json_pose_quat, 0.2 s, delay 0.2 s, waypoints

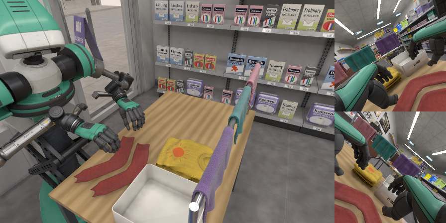R 507 -70 146, 47 8 -88, 85 21 48, 45, tips 14 17 124, 21 76 126, 4 77 125, -13 78 121, -27 79 110. L 496 73 139, 39 -31 -87, -86 20 -46, 45, tips 15 -17 124, 21 -77 126, 4 -77 126, -13 -77 122, -28 -79 110. Base. Camera 961 -455 666, -40 73 -55, 88 47 -2
{"right": {"position": [0.507, -0.070, 0.146], "rotation": [0.166, 0.603, 0.759, 0.182], "gripper": 0.045, "thumb": [0.014, 0.017, 0.124], "index": [0.021, 0.076, 0.126], "middle": [0.004, 0.077, 0.125], "ring": [-0.013, 0.078, 0.121], "little": [-0.027, 0.079, 0.110]}, "left": {"position": [0.496, 0.073, 0.139], "rotation": [0.067, -0.581, 0.772, -0.250], "gripper": 0.045, "thumb": [0.015, -0.017, 0.124], "index": [0.021, -0.077, 0.126], "middle": [0.004, -0.077, 0.126], "ring": [-0.013, -0.077, 0.122], "little": [-0.028, -0.079, 0.110]}, "base": [0.000, 0.000, 0.000]}

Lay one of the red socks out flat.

{"right": {"position": [0.509, -0.069, 0.145], "rotation": [0.166, 0.603, 0.759, 0.181], "thumb": [0.015, 0.017, 0.124], "middle": [0.004, 0.076, 0.125], "ring": [-0.013, 0.077, 0.121], "little": [-0.027, 0.079, 0.109]}, "left": {"position": [0.498, 0.074, 0.139], "rotation": [0.066, -0.581, 0.772, -0.250], "thumb": [0.015, -0.018, 0.124], "index": [0.021, -0.077, 0.125], "middle": [0.004, -0.076, 0.126], "little": [-0.027, -0.078, 0.110]}, "base": [-0.043, -0.030, 0.002]}
